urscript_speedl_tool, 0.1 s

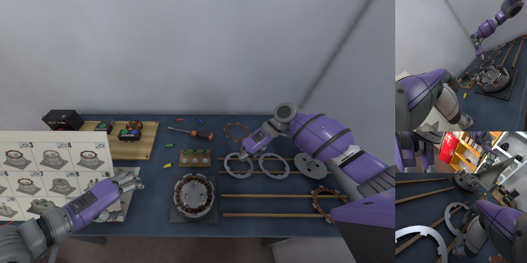R 212 517 323, 3 100 1, -94 4 -34, 15, tips 17 26 107, 18 68 107, 6 43 74, -10 40 66. L -188 423 135, 23 92 32, -54 39 -74, 70, tips 15 -4 125, 21 -89 125, 4 -89 125, -12 -90 122. Base. Camera 539, 0 74 68, 100 0 0

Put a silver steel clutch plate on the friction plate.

speedl(in_tool([0.001, 0.001, 0.027, 0.00, 0.00, 0.00]), a=5) # right
rq_move(216) # right
set_thumb([0.000, 0.000, 0.000]) # right
set_index([0.000, 0.000, 0.000]) # right
set_middle([0.000, 0.000, 0.000]) # right
set_ring([0.000, 0.000, 0.000]) # right
speedl(in_tool([0.000, 0.000, 0.000, 0.00, 0.00, 0.00]), a=5) # left
rq_move(69) # left
set_thumb([0.000, 0.000, 0.000]) # left
set_index([0.000, 0.000, 0.000]) # left
set_middle([0.000, 0.000, 0.000]) # left
set_ring([0.000, 0.000, 0.000]) # left
set_base([0.000, 0.000, 0.00])
